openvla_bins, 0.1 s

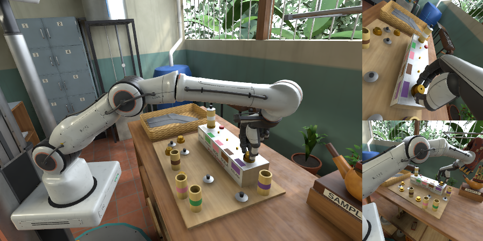R 261 120 738, 8 91 42, -2 -42 91, 26, tips 21 42 176, 34 89 178, 9 90 178, -14 57 94, -30 56 84. Base. Camera 568, -7 -91 -42

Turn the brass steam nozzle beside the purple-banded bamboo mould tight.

128 128 128 128 128 128 18 129 135 126 128 125 127 128 125 127 128 128 126 128 128 126 128 128 128
